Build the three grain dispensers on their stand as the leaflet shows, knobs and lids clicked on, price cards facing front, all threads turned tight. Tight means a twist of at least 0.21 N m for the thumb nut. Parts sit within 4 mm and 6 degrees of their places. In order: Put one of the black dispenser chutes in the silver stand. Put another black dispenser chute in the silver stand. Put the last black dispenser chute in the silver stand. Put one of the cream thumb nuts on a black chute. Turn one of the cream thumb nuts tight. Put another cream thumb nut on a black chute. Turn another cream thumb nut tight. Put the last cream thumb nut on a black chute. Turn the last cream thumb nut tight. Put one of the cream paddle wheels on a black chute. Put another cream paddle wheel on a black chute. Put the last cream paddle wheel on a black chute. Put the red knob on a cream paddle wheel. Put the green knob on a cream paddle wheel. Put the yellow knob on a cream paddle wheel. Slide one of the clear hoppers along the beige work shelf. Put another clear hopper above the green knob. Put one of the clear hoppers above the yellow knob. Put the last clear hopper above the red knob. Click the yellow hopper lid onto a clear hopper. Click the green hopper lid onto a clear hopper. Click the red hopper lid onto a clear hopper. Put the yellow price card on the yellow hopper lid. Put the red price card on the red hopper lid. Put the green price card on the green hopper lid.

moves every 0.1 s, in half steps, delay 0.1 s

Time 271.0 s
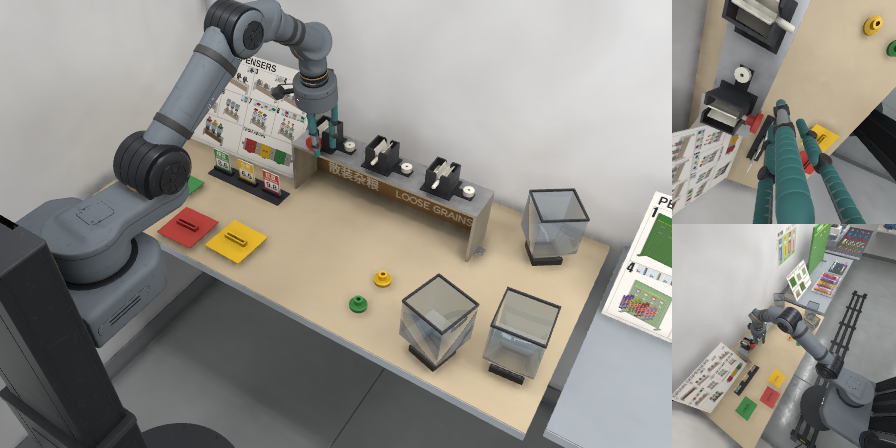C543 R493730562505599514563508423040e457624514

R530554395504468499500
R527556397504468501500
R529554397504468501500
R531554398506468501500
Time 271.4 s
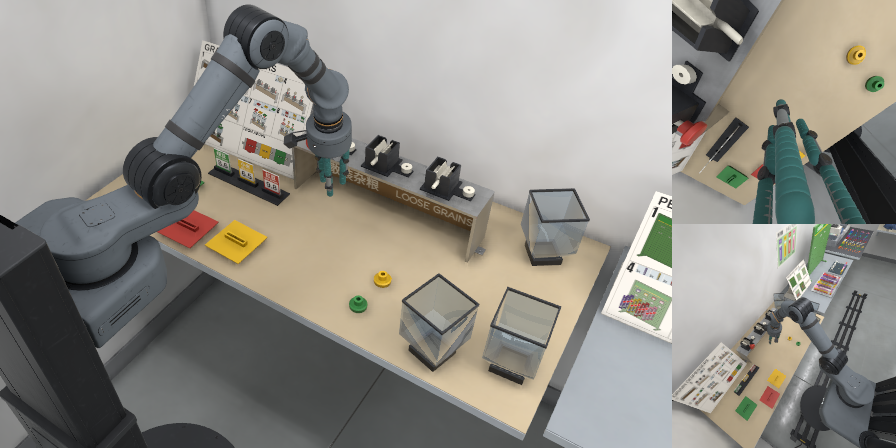C543 R499740542503598518578509439040e465623505

R529554397506466501500
R529554397506466501500
R529554397506468501500
R529554397506468501500
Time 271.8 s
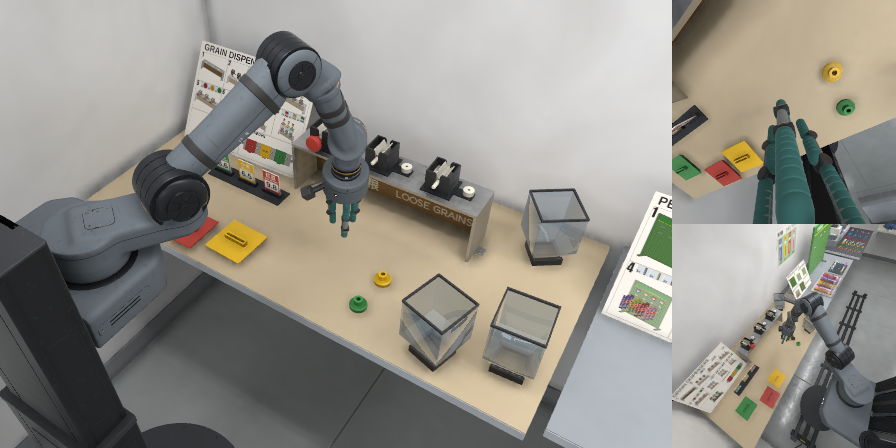C543 R505752519498598522591511460040e480628490

R530554395506466501500e560548410
R529552399506466503500
R529550403506470503500
R525544417504474501500
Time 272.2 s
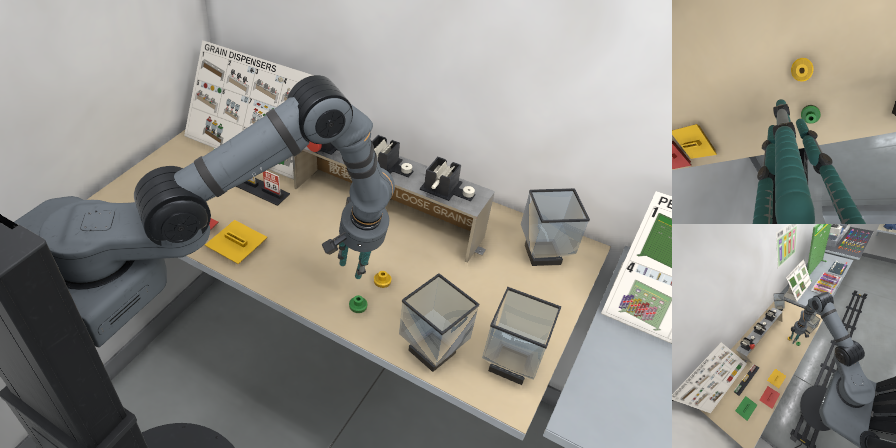C543 R512764496491597524598514484040e493639471

R518534436504480501500
R510518463502488500500
hold
hold
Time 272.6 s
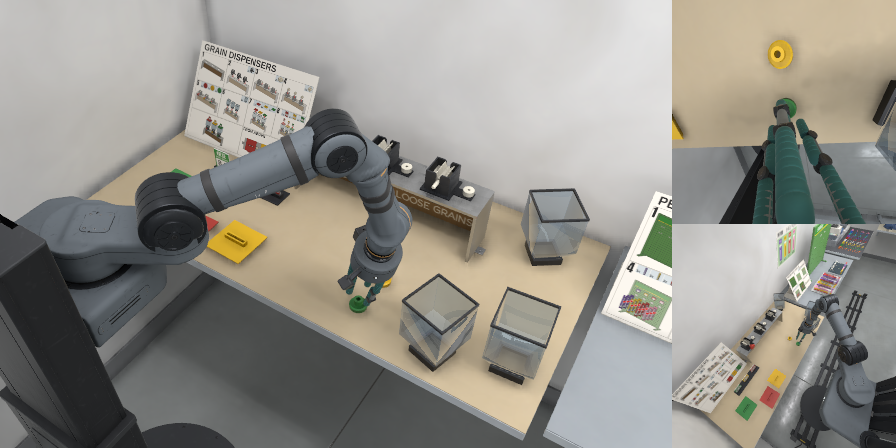C543 R515770484487596525599515497040e499647459

R500500502
hold
hold
R498520498
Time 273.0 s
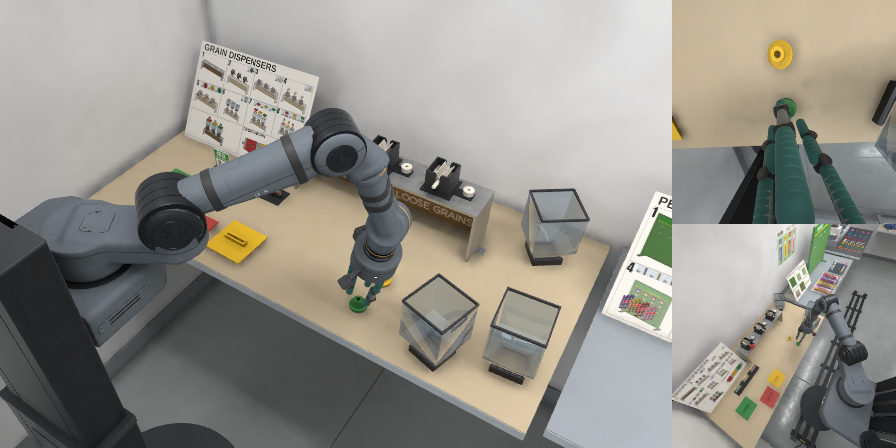C543 R515770485487596525599514497040e499647459

R499540494498502498500
R501546496
R500538498500500498500
R500522500
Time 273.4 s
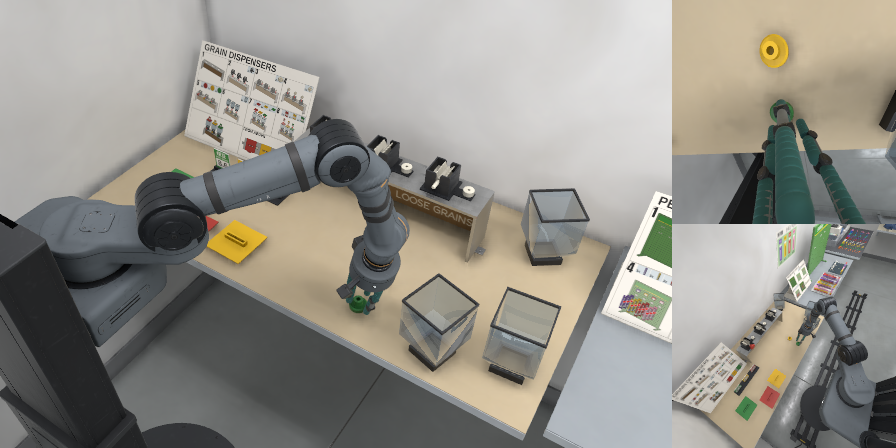C543 R515779484488596524599513496040e500654460

hold
hold
R500500500500500500460
hold
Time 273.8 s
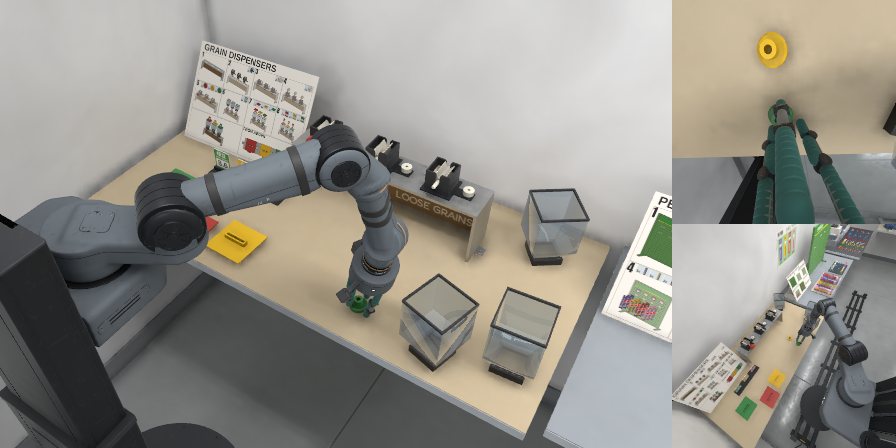C543 R515780484488596524599513496040e500655460

hold
hold
hold
hold
